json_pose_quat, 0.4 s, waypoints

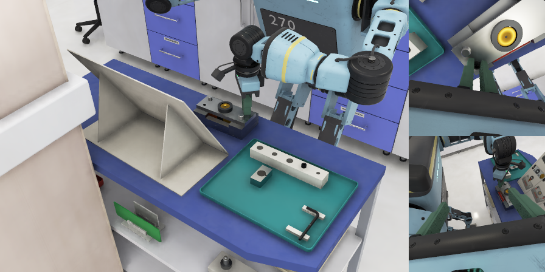R 262 -234 349, 8 88 -46, 100 -8 3, 110. L 412 32 68, 1 -1 -100, -68 -73 0, 12. Base. Camera 1270 664 839, -57 -53 -63, -65 76 -6
{"right": {"position": [0.262, -0.234, 0.349], "rotation": [0.343, -0.624, -0.584, -0.388], "gripper": 0.110}, "left": {"position": [0.412, 0.032, 0.068], "rotation": [0.003, 0.931, -0.364, 0.005], "gripper": 0.012}, "base": [0.000, 0.000, 0.000]}

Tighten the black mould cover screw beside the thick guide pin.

{"right": {"position": [0.261, -0.233, 0.350]}, "left": {"position": [0.412, 0.035, 0.067], "rotation": [0.000, 0.657, -0.754, 0.002], "gripper": 0.000}}
